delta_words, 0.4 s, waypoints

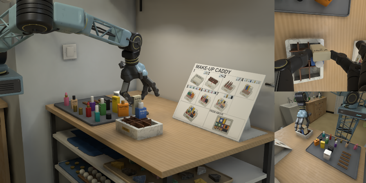R -7 402 1617, 10 96 28, 82 -23 52, 37, tips 0 -31 176, 30 94 176, 0 29 177, -30 95 176. Camera 544, 0 22 97, 100 1 0

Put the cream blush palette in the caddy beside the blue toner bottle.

R left 1 down 9 tipaway 0 close 15t500514496i500500500m500481494r500500500
